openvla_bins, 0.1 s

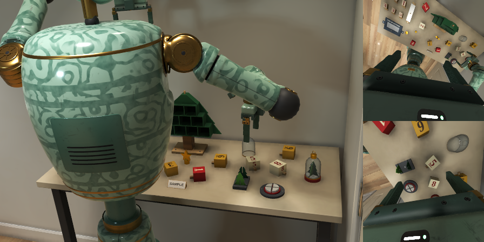R 258 41 1513, 4 91 40, 43 -38 82, 110. L -170 -330 1487, 8 91 40, 100 -6 -8, 110. Base. Camera 1633, -8 -91 -40

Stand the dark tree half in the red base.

124 140 128 128 124 125 255 128 128 128 128 128 128 255 128 128 128
